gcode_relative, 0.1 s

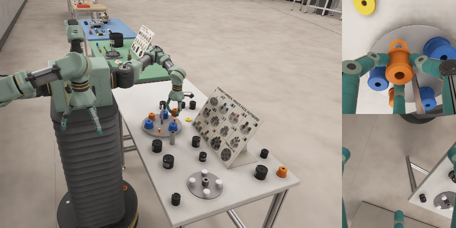R 384 -10 321, 0 0 -100, 0 100 0, 142, tips 0 -82 147, 71 41 147, -71 41 147. L 52 521 96, 0 0 -100, 100 5 0, 33, tips 0 24 146, 20 -12 146, -22 -12 146. Base. Camera 1245 -26 866, -79 34 -52, 37 93 5

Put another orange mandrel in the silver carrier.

T2 G91 G1 X-1.5 Y-0.2 Z-7.4 A-0.1 B-0.8 C0.0 S17.5
